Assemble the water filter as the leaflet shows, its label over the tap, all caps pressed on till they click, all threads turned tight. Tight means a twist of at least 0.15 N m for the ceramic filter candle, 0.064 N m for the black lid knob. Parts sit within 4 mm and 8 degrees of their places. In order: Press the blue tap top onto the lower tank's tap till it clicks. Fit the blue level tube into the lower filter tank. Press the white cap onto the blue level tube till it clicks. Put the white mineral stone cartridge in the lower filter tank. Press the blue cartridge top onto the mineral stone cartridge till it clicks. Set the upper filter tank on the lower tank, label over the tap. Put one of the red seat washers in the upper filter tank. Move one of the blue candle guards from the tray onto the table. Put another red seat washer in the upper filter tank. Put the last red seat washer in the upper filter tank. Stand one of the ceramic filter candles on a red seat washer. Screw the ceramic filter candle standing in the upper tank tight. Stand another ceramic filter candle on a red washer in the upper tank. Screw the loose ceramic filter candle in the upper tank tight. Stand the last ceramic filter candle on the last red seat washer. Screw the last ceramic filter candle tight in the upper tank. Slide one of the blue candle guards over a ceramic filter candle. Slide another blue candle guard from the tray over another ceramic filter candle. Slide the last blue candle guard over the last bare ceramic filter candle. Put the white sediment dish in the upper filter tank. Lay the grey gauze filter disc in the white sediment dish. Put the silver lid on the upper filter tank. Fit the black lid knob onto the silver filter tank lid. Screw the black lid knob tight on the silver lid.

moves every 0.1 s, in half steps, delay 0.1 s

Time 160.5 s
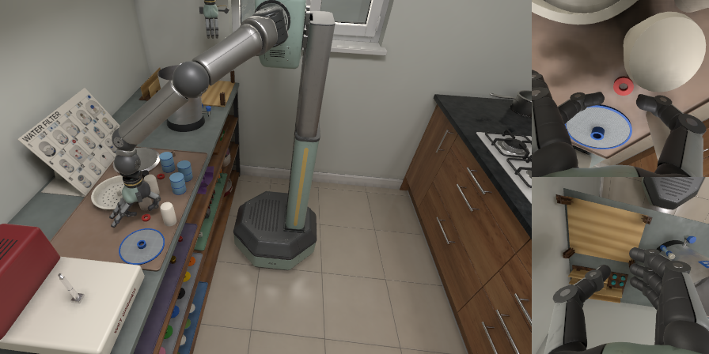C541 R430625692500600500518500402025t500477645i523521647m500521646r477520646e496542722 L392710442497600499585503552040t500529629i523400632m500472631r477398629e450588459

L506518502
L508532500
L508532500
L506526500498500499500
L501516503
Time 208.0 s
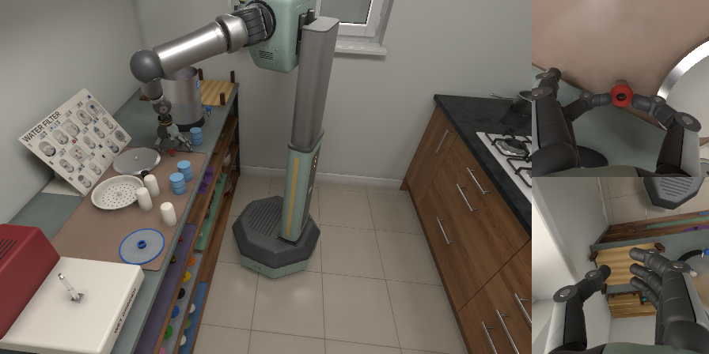C541 R474625707500600500483500401025t500477645i523521647m500521646r477520646e545542711 L396711540501600502408501461023t500523629i523418643m500482631r477408638e412590484

hold
L502498500t500498499m500503499
Lt500499500m500501500
Lt500501500m500499500
hold
Lt500502500m500498500
Lt500504500i500492495m500495500r500495497
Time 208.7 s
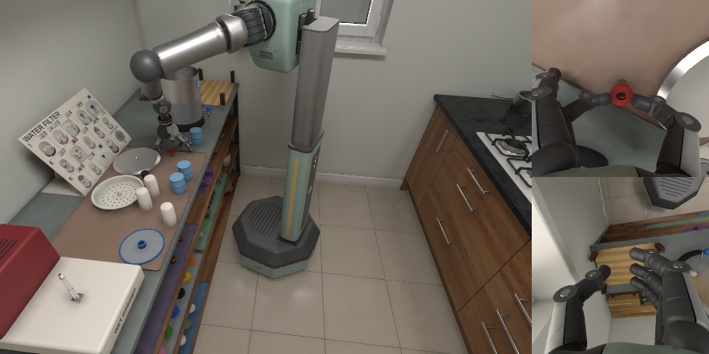C541 R474625707500600500483500401025t500477645i523521647m500521646r477520646e545542711 L396711540501600502408501461024t500523629i523418643m500482631r477408638e412590484

Lt500507500i500487492m500492500r500494495
Lt500507500i500487491m500491499r500495496
Lt500504500i500489493m500494500r500496497
Lt500502500i500492494r500496496
Li500494495
